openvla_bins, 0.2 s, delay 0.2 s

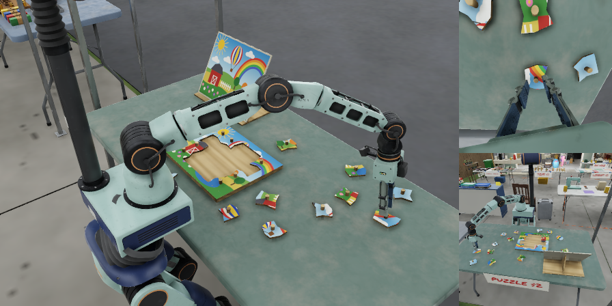R 484 162 1368, 14 84 52, 56 -50 66, 35. Base. Camera 1019, -3 -80 -59

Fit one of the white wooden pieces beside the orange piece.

128 131 130 128 128 128 65 128 128 128
